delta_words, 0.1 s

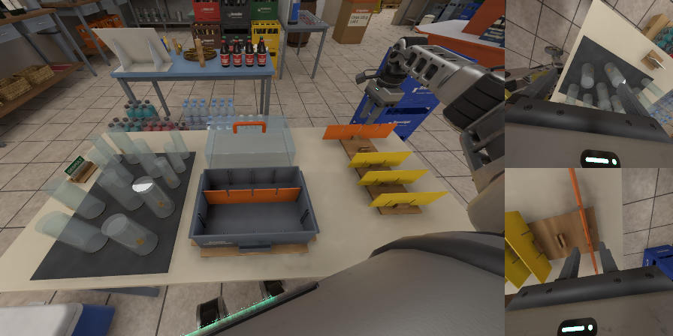R 417 356 532, 0 100 0, -5 0 100, 34. L -459 205 100, 0 100 0, -32 0 95, 110. Base. Head -19 50. Camera 461, 0 77 64, 100 0 0

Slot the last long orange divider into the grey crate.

R down 4 L right 0
